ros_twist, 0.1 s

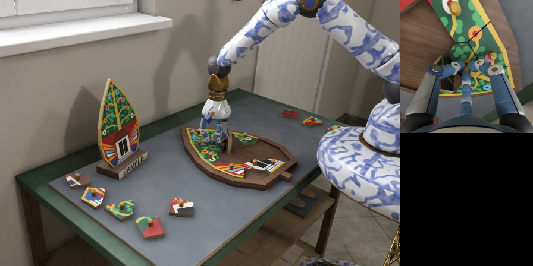R 531 178 51, -3 -1 -100, 99 -15 -3, 7, tips 0 -13 147, 10 6 146, -10 5 146. Base. Camera -149 1094 653, 56 -69 -45, -75 -65 6

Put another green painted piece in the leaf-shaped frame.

twist: {linear: {x: 0.008, y: 0.006, z: -0.001}, angular: {x: 0.00, y: 0.00, z: 0.00}}
gripper: {position: 0.000}
thumb: {thumb_x: 0.000, thumb_y: 0.000, thumb_z: 0.000}
index: {index_x: 0.000, index_y: 0.000, index_z: 0.000}
middle: {middle_x: 0.000, middle_y: 0.000, middle_z: 0.000}
cmd_vel: {linear: {x: 0.000, y: 0.000}, angular: {z: 0.00}}
